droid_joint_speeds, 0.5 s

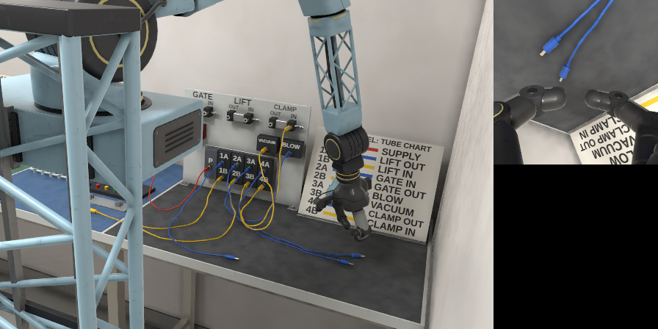R joints 19 67 -9 99 -72 -7 9, 699 -318 931, 26 -13 -96, 73 68 10, 20, tips 0 -23 158, 30 125 157, 0 21 160, -30 125 157. Torso joints 829. Camera -487 -442 1528, 88 33 -34, 37 -93 6

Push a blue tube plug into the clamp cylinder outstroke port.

[-0.11, 0.19, -0.14, -0.11, 0.22, -0.11, -0.05, 0.87, 0.000, 0.000, 0.000, 0.000, 0.000, 0.000, 0.000, 0.000, 0.000, 0.000, 0.000, 0.000, 0.000]
